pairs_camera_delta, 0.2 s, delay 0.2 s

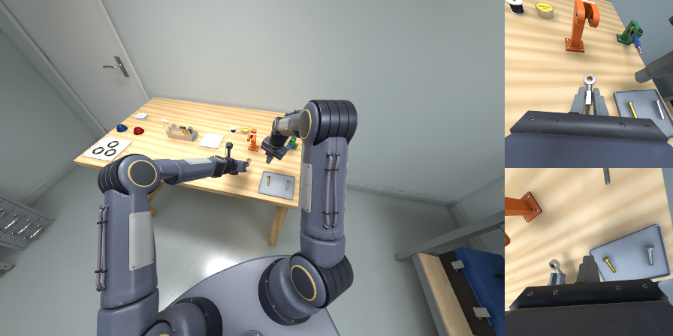R 81 -36 834, -17 56 81, 79 57 -22, 0. L -37 -20 858, 47 -6 88, 87 19 -45, 15. Camera 697, 0 -65 -76

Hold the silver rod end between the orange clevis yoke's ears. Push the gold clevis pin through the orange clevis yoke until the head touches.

R: position x=+0 y=+3 z=-2 rotation rx=-1.1 ry=-1.4 rz=-3.8 grip=+28 | L: position x=-2 y=-13 z=-19 rotation rx=-0.6 ry=+1.1 rz=-1.7 grip=-15
